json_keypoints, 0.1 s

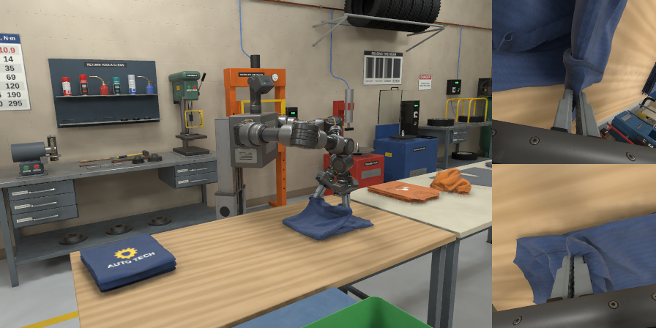R 548 -253 121, 9 10 -99, -67 -73 -13, 4. L 397 -114 119, -43 -47 -77, -52 -57 63, 7. Base. Camera 601 -1809 621, -32 93 -19, 95 32 -3
{"right": {"points": [536.9, -264.7, 240.1, 555.6, -244.3, 122.7, 539.7, -261.6, 119.6]}, "left": {"points": [447.9, -57.7, 212.1, 389.7, -121.7, 127.8, 403.9, -106.1, 110.6]}, "base": [0.0, 0.0, 0.000]}

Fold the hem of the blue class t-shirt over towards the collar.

{"right": {"points": [558.2, -239.3, 233.6, 572.3, -223.9, 114.9, 557.1, -240.5, 113.1]}, "left": {"points": [466.2, -38.5, 204.7, 409.2, -101.1, 118.8, 422.0, -86.8, 103.4]}, "base": [0.0, 0.0, 0.001]}
